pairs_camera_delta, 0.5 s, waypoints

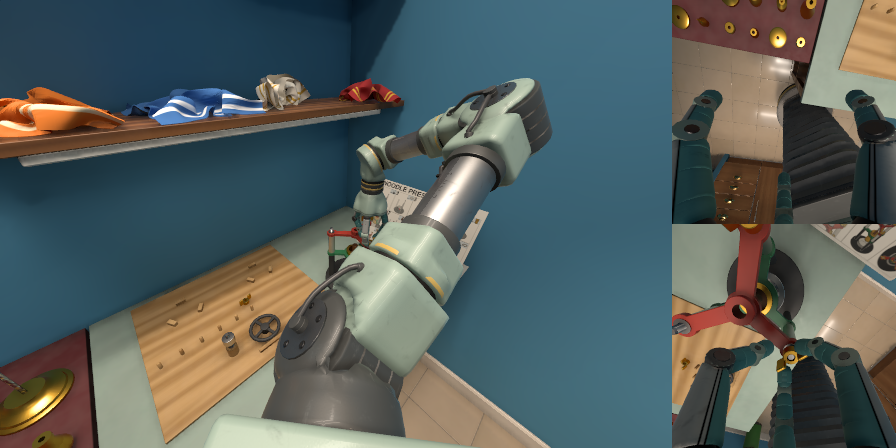R 95 38 694, 0 85 53, 66 40 -64, 29, tips 0 -22 147, 20 11 147, -20 12 147. L -424 271 148, 0 85 53, 10 -53 84, 142, tips 0 82 147, 71 -41 147, -71 -41 147. Base. Head -84 32. Camera 635, 0 -85 -53

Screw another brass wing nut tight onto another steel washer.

R: position x=+12 y=+0 z=+1 rotation rx=+0.3 ry=+62.5 rz=+39.5 grip=-1 thumb thumb_x=+0 thumb_y=+0 thumb_z=+0 index index_x=-2 index_y=+2 index_z=+0 middle middle_x=+0 middle_y=-3 middle_z=+0 | L: position x=+0 y=+0 z=+0 rotation rx=+0.1 ry=+0.0 rz=+0.0 | base forward=+0 left=+0 turn_left=+0.0
